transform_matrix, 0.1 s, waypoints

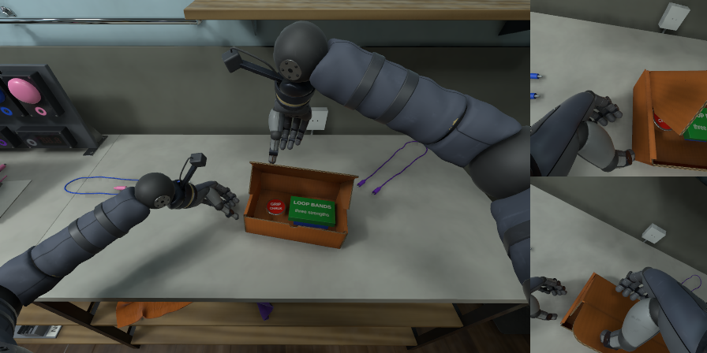R 527 62 244, -25 11 -96, 97 -2 -26, 66, tips 16 6 124, 21 87 125, 4 87 125, -12 87 122, -28 89 109. L 495 166 54, 0 -72 -69, -90 -30 32, 54, tips 15 -12 125, 21 -81 126, 4 -82 125, -13 -82 121, -27 -84 109. Base. Head 10 45. Camera 130 15 564, 69 12 -71, 18 -98 0
right matrix: 0.047 0.966 -0.254 0.527 0.994 -0.020 0.108 0.062 0.099 -0.258 -0.961 0.244; gripper: 0.066; thumb: 0.016 0.006 0.124; index: 0.021 0.087 0.125; middle: 0.004 0.087 0.125; ring: -0.012 0.087 0.122; little: -0.028 0.089 0.109
left matrix: 0.435 -0.901 -0.003 0.495 -0.622 -0.298 -0.725 0.166 0.652 0.317 -0.689 0.054; gripper: 0.054; thumb: 0.015 -0.012 0.125; index: 0.021 -0.081 0.126; middle: 0.004 -0.082 0.125; ring: -0.013 -0.082 0.121; little: -0.027 -0.084 0.109
base: 0.000 0.000 0.000
head: 0.178 0.789

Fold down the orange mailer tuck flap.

right matrix: 0.041 0.965 -0.259 0.527 0.994 -0.013 0.108 0.061 0.101 -0.262 -0.960 0.244; gripper: 0.065; thumb: 0.016 0.006 0.125; little: -0.028 0.090 0.109
left matrix: 0.286 -0.952 -0.109 0.512 -0.530 -0.062 -0.846 0.159 0.799 0.299 -0.522 0.064
head: 0.189 0.789
